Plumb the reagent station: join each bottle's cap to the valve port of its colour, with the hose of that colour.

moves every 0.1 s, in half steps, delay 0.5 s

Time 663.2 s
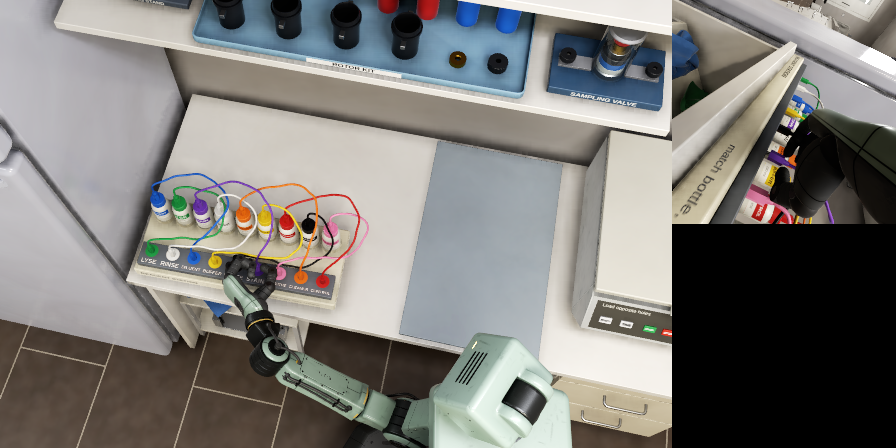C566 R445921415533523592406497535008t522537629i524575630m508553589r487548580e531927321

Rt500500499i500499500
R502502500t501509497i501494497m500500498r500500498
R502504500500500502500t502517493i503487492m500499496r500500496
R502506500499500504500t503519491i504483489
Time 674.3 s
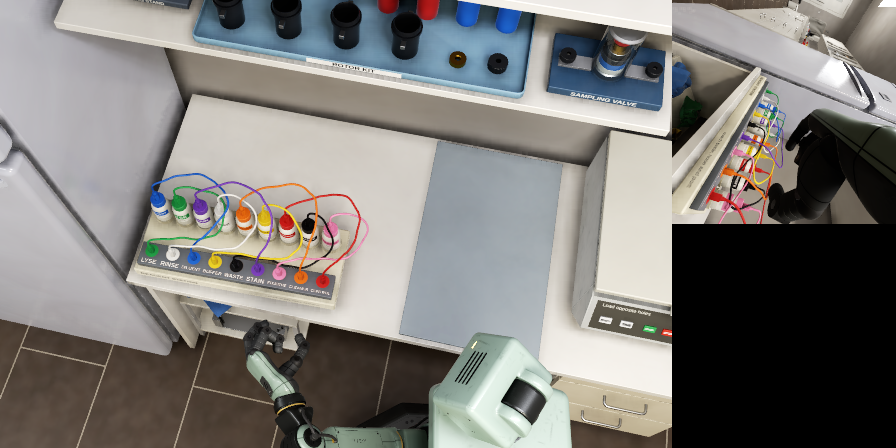C566 R462900365530525592407484534038t519517638i520596640m508552590r487549580e547930310

hold
hold
hold
hold
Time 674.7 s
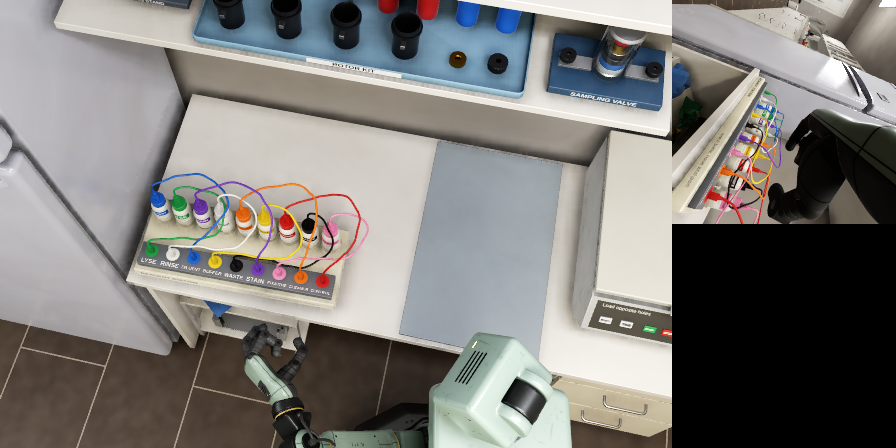C566 R462899364530525592407484534038t519517638i520596640m508552590r487549580e547930310

hold
hold
hold
hold
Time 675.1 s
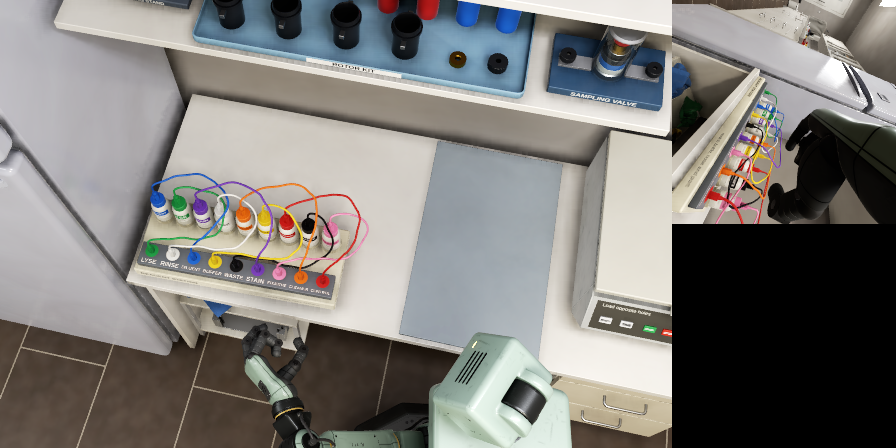C566 R462899364530525592407484534038t519517638i520596640m508552590r487549580e547930310

hold
hold
hold
hold
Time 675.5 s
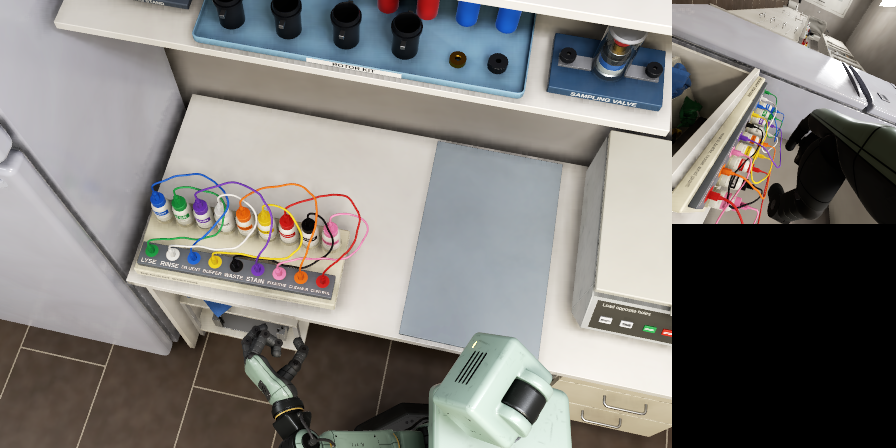C566 R462899364530525592407484534038t519517638i520596640m508552590r487549580e547930310

done
